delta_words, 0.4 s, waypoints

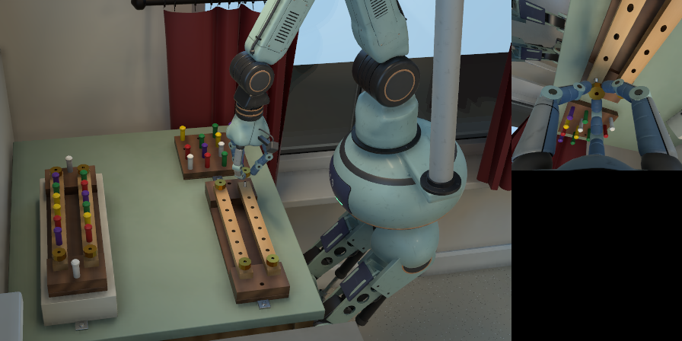R 34 1058 1455, 0 100 0, -99 0 -11, 20, tips 0 -17 145, 15 9 145, -16 9 146. Base. Camera 1155, 3 59 81, 100 -5 0

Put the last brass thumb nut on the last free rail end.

R right 1 down 8 away 1 tipaway 0 close 15t500508497i489495495m510494495 B500500500
